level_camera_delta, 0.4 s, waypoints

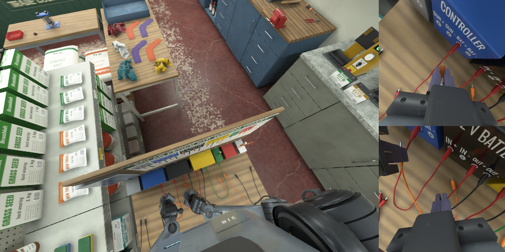R -21 978 -117, -32 93 16, 42 -1 91, 4. L -162 974 -138, -29 93 22, 60 0 80, 11. Base. Camera 1060, 0 93 36, 100 0 0

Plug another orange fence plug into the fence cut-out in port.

R488537505500498500503 L500500500500500500489 B500500500
